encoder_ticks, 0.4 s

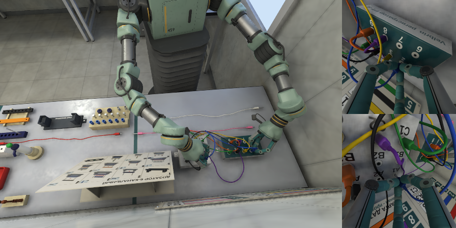R joints 71 18 -60 55 100 -75 -9, 718 -70 101, 34 51 -79, 44 66 61, 7, tips 0 -7 142, 14 4 144, -12 4 143. L joints 72 25 -68 45 112 -68 -24, 737 178 69, 38 -48 -79, -49 62 -61, 8, tips 0 10 143, 12 -4 145, -12 -4 145. Torso joints 348. Base. Camera 802 -242 777, -44 12 -89, 28 96 0
2852,2255,1365,2669,3189,1192,1944,7,0,-7,142,14,4,144,-12,4,143,2868,2333,1278,2559,3317,1271,1778,8,0,10,143,12,-4,145,-12,-4,145,348,0,0,2048

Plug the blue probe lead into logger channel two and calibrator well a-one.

2852,2256,1365,2671,3188,1192,1946,12,0,-11,142,15,5,144,-14,6,143,2867,2334,1277,2562,3315,1272,1779,32,0,22,146,22,-14,147,-19,-11,147,348,0,0,2048
